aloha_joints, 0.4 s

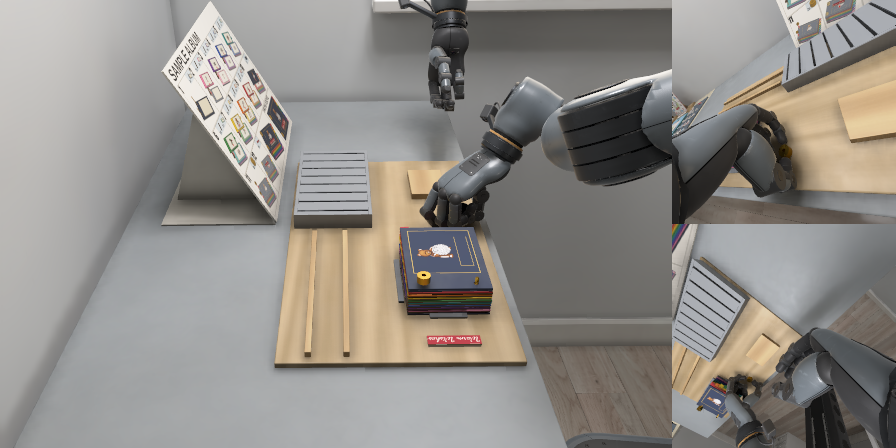R joints 38 90 -52 96 132 -71 87, 490 -330 150, -9 96 -26, 2 -26 -97, 15, tips 17 31 124, 25 63 125, 6 62 125, -13 40 66. L joints 67 9 -97 89 38 -95 136, 470 -109 9, 0 -1 -100, -85 -53 0, 11, tips 18 -27 108, 26 -65 109, 6 -44 75, -13 -40 67. Torso joints 672. Base. Camera 551 816 582, 10 -84 -53, -99 -11 -1
[1.177, 0.157, -1.694, 1.555, 0.662, -1.659, 2.369, 0.11, 0.018, -0.027, 0.108, 0.026, -0.065, 0.109, 0.006, -0.044, 0.075, -0.013, -0.040, 0.067, 0.660, 1.567, -0.913, 1.672, 2.296, -1.236, 1.526, 0.16, 0.017, 0.031, 0.124, 0.025, 0.063, 0.125, 0.006, 0.062, 0.125, -0.013, 0.040, 0.066, 0.672, 0.000, 0.000, 0.000]

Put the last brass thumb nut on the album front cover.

[1.178, 0.155, -1.693, 1.553, 0.662, -1.660, 2.369, 0.06, 0.017, -0.028, 0.108, 0.025, -0.060, 0.109, 0.006, -0.044, 0.075, -0.013, -0.040, 0.066, 0.659, 1.568, -0.913, 1.672, 2.296, -1.236, 1.526, 0.16, 0.017, 0.031, 0.124, 0.025, 0.063, 0.125, 0.006, 0.062, 0.125, -0.013, 0.040, 0.067, 0.672, 0.000, 0.000, 0.000]
